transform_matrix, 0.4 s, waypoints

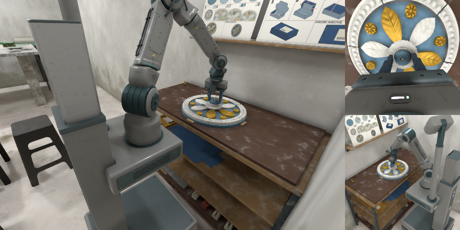R 530 11 86, 17 5 -98, 30 -95 1, 53. Base. Camera -199 -502 458, 55 68 -49, 78 -62 2
matrix: 0.939 0.300 0.168 0.530 0.297 -0.954 0.045 0.011 0.174 0.007 -0.985 0.086; gripper: 0.053
base: 0.000 0.000 0.000

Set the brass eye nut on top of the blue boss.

matrix: 0.943 0.288 0.167 0.535 0.284 -0.958 0.048 0.025 0.174 0.002 -0.985 0.114
base: 0.000 0.000 0.001
